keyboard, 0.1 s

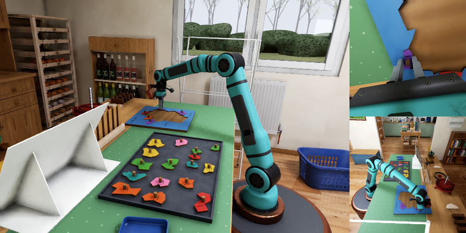R -81 496 1591, 1 100 0, -22 0 -98, 24. Camera 527, 1 33 94, 100 -4 0

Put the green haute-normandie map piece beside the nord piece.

> r3
